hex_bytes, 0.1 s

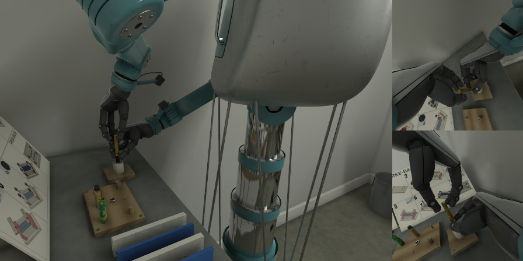R -210 296 616, -13 46 -88, -99 0 14, 0, tips 15 35 124, 16 56 125, 7 45 62. L -210 238 612, 8 94 -34, 82 -25 -51, 17, tips 15 -31 125, 23 -63 125, 7 -63 125. Base. Camera 1157, 1 33 94, 100 -3 0

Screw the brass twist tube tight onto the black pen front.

800800800800800800FFF8008008008008008008008008007F97F680575A8B558ED24800800800800800800800800800800800800
